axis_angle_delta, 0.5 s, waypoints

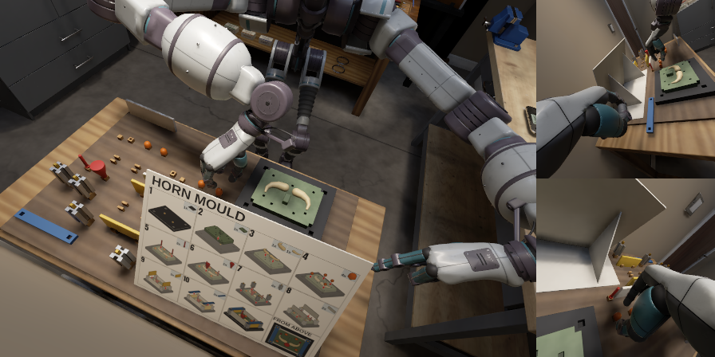R 752 -148 886, 2 -3 -100, 56 -82 3, 17, tips 22 32 153, 23 84 155, 8 55 93. L 928 302 954, 3 -14 -99, -26 95 -14, 0, tips 44 -96 117, 40 -136 150, 8 -50 80. Base. Camera 1135 -41 1494, -57 1 -82, -16 98 13

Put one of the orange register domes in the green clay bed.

right position: 0.3 -0.9 -1.7; rotation: -0.24 0.04 -0.97 2.4; gripper: 1.7; thumb: 0.0 0.0 0.0; index: 0.0 -0.1 0.0; middle: 0.0 0.0 0.0
left position: 0.0 0.0 0.0; thumb: 0.0 0.0 0.0; index: 0.0 0.1 0.0; middle: 0.0 0.0 0.0
base: 0.0 0.0 0.0
